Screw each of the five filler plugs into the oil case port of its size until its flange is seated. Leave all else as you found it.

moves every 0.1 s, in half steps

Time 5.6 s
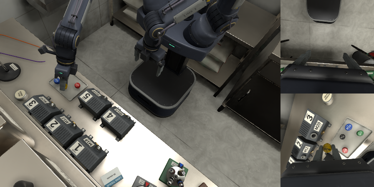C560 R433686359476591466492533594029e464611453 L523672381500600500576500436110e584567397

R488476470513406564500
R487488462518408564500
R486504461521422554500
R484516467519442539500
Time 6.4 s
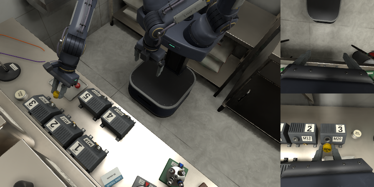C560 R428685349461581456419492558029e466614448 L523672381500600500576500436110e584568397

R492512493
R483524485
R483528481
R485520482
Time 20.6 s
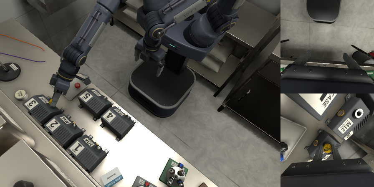C560 R423693343455571445513445418029e491612429 L523672380500600500576500436110e584567397

R500500504447586433500
R500500504447586433500
R501500505447586433500
R501500505447586433500
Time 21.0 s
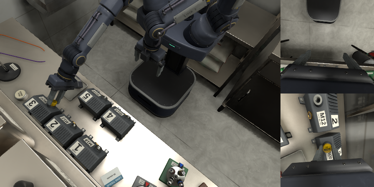C560 R423693343455571445440431460029e495613426 L523672380500600500576500436110e584567397

R501500505445588432500
R501500505447586433500e512512491
R501500505447586433500
R501500505447586433500
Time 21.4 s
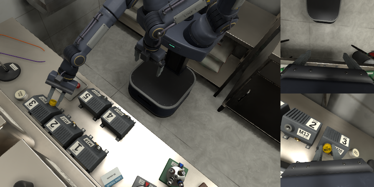C560 R423693343455570445411469533029e499615424 L523672380500600500576500436110e584568397

R501500505457570444500
R501500505476538470500
hold
hold
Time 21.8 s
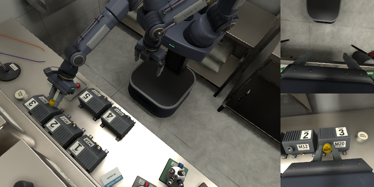C560 R423693343454570445423500564029e501616423 L523672380500600500576500436110e584568397

R501500505503498499510
R501500505503498499509
hold
hold
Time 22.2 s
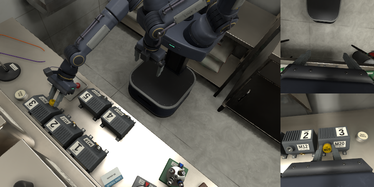C560 R423693343455570445423500564029e501616423 L523672380500600500576500436110e584568397

hold
hold
R502498501502496504500
R502498501521468524500
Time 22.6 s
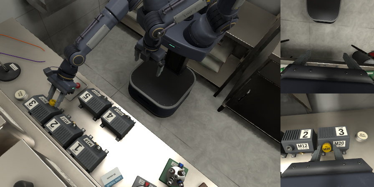C560 R423693343455571446422499563038e501616423 L523672380500600500576500436110e584568397

R502498501540434550500
R501498503551416563500
R501500503553414567500
R502498501553414567500
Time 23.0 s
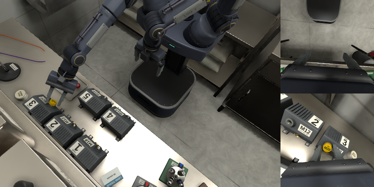C560 R423693343455571446414450506038e497614425 L523672380500600500576500436110e584568397

R501498503554416565500
R501498503554414565500
R502496501553416564500
R501498503553414567500
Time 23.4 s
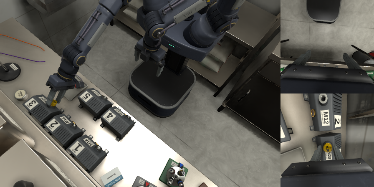C560 R423693343455571446463430439038e493612428 L523672380500600500576500436110e584568397

R502498501553412567500
R500498500554414565500
R499498502554414565500
R502498501553416564500
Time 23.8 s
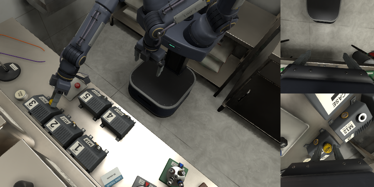C560 R423693343455571446542463417038e489612430 L523672380500600500576500436110e584568397

R501498503553414567500
R503498502555414568500
R501498503554416565500
R502498501554414565500
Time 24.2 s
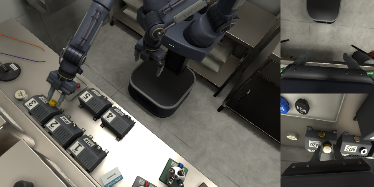C560 R423693343455571446588523458038e485611433 L523672380500600500576500436110e584568397

R501498503553414567500
R502498501553414567500
R502498501555412568500
R499498502554414565500
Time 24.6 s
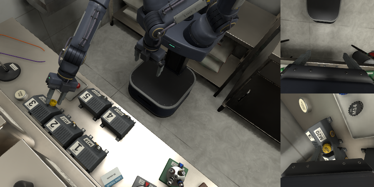C560 R423693343455571446567567532038e480612436 L523672380500600500576500436110e584568397

R501498503550420560462
R502496501532448540500
R503498502511480516500
hold
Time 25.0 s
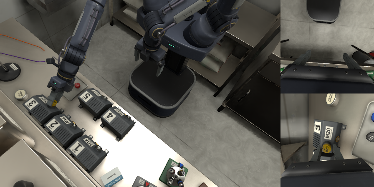C560 R423693343455571446526569568038e477613438 L523672381500600500576500436110e584568397

R501498503500500500500
hold
R501500503498504496500
R501500503480532474500
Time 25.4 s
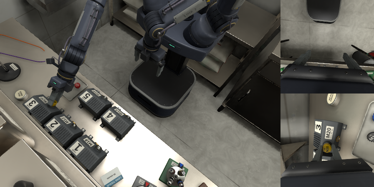C560 R423693343455571445527569567029e477613438 L523672380500600500576500436110e584568397

R501502503460566450500
R501502503449582437500
R501502503447586433500
R501502503448586432500
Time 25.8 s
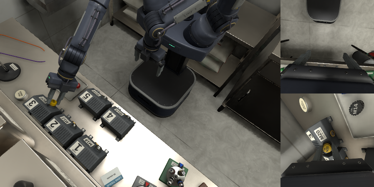C560 R423693343455570445578561513029e482612435 L523672381500600500576500436110e584568397

R501502503448586432500
R502502504446588431500
R502502504446586431500
R502502504447584433500
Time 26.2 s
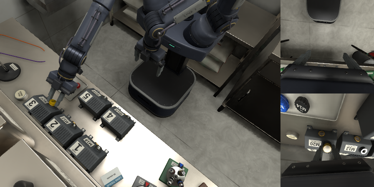C560 R423693343454570445582509443029e486611432 L523672380500600500576500436110e584568397

R502502504447584433500
R502502504446584431500
R502502504446586431500
R502502504445586432500
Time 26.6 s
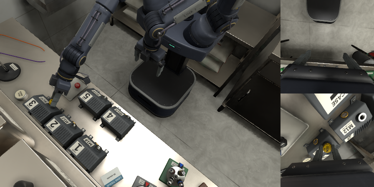C560 R423693343455571446523451416029e490612429 L523672380500600500576500436110e584568397

R502502504447584433500
R502502504445586432500
R501502503445586432500
R501500503447584433500
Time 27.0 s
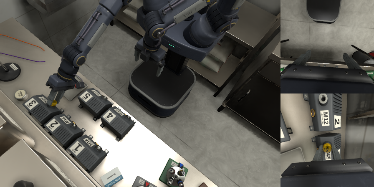C560 R423693343455571445447430453029e494613427 L523672380500600500576500436110e584568397

R501500503447586433500
R501500503447586433500
R501500503445586432500
R501500503447584433500
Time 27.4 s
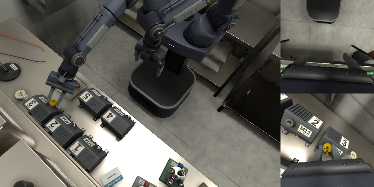C560 R423693343455570445411461524029e498615424 L523672380500600500576500436110e584568397

R501500503448582434500
R501500503466554456500
R501500503487522483500
hold
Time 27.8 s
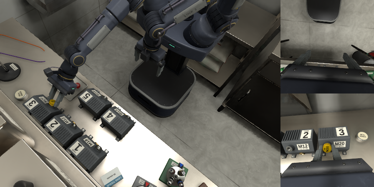C560 R423693343454570446423499564029e502617422 L523672380500600500576500436110e584568397

hold
R501500503501498498510
R501500503501498498509
hold
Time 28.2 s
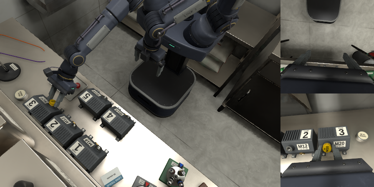C560 R423693343455571446423500564039e501617423 L523672380500600500576500436110e584568397

hold
R502496501502496504500
R502496501520468526500
R502498501540436550500
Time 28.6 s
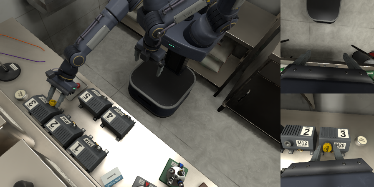C560 R423693343455571446415483549038e501616423 L523672380500600500576500436110e584568397

R501498503552418561500
R501498503553414564500
R501498503552414566500
R501498503553414567500
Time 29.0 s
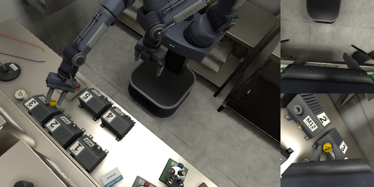C560 R423693343455571445426437479038e496614426 L523672380500600500576500436110e584568397

R502498501554416565500
R502496501555412568500
R501498503553416564500
R501498503554414565500
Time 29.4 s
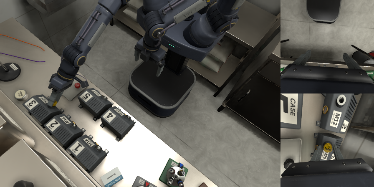C560 R423693343455571446493437423038e492612428 L523672380500600500576500436110e584568397

R502498501554414565500
R499498502553416564500
R502498501553414567500
R501498503553414567500
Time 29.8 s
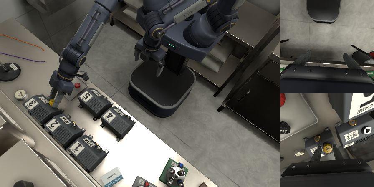C560 R423693343455571446565484426038e488612430 L523672380500600500576500436110e584568397

R502498501554414565500
R501498503554414565500
R501498503553416564500
R502498501553414567500
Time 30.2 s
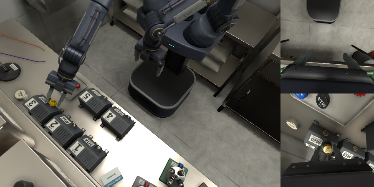C560 R423693343455571446588544485038e484612433 L523672380500600500576500436110e584568397

R502498501553414567500
R502498501553416564500
R501500503554416565500
R501498503553418564462
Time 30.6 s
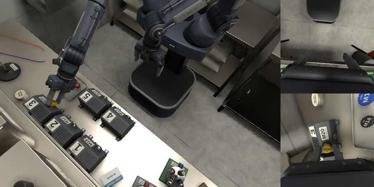C560 R423693343455571446545570555038e479613436 L523672380500600500576500436110e584568397

R502498501533444543500
R502498501511478516500
hold
hold
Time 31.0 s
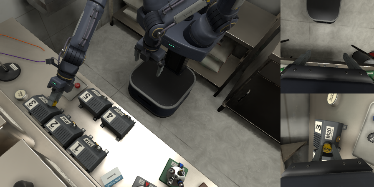C560 R423693343455571445526569568029e478613437 L523672380500600500576500436110e584568397

hold
R502500504498506496500
R502500504480534474500
R502500504461566449500
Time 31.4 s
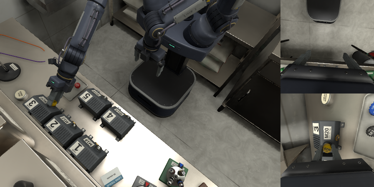C560 R423693343455571445544571555029e478613437 L523672380500600500576500436110e584568397

R502500504449582437500
R502500504447586433500
R502500504446588431500
R502500504448586432500
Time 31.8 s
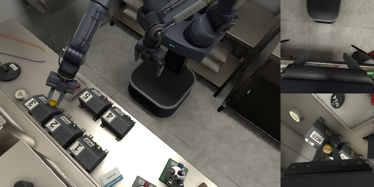C560 R423693343455570445588545485029e483612434 L523672380500600500576500436110e584568397

R502500504447586433500
R502500504447584433500
R502500504446586431500
R502500504446586431500
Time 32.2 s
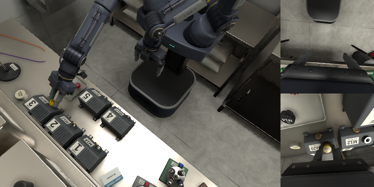C560 R423693343454570446565485426029e488612431 L523672380500600500576500436110e584568397

R502500504445586432500
R502500504447584433500
R502500504445584432500
R501500505445586432500
